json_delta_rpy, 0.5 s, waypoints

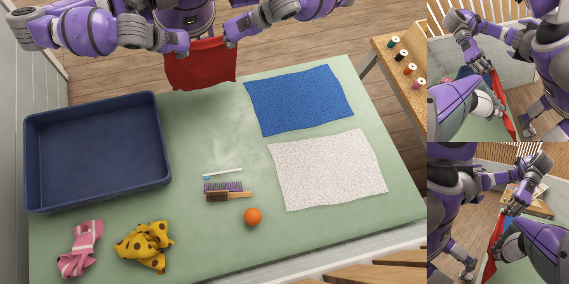R 272 -87 322, -38 0 -93, 8 100 -3, 0, tips 13 45 124, 23 51 126, 4 45 124, -13 47 122. L 272 91 322, -38 0 -93, -7 100 3, 0, tips 13 -44 125, 22 -51 126, 5 -50 127, -13 -47 122. Base. Camera 883 -133 1040, -36 10 -93, 25 97 1

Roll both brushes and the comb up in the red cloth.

{"right": {"position": {"x": 1.8, "y": 0.3, "z": -11.3}, "thumb": {"thumb_x": 5.9, "thumb_y": 32.8, "thumb_z": -18.2}, "index": {"index_x": -4.2, "index_y": -23.6, "index_z": -11.2}, "middle": {"middle_x": 0.9, "middle_y": -7.5, "middle_z": -4.5}}, "left": {"position": {"x": 2.0, "y": -0.2, "z": -11.2}, "thumb": {"thumb_x": 7.1, "thumb_y": -37.1, "thumb_z": -19.2}, "index": {"index_x": -2.9, "index_y": 23.9, "index_z": -11.2}, "middle": {"middle_x": 0.4, "middle_y": 14.5, "middle_z": -8.4}, "ring": {"ring_x": 0.0, "ring_y": 0.1, "ring_z": 0.0}}, "base": {"forward": -0.2, "left": 0.0, "turn_left": 0.0}}
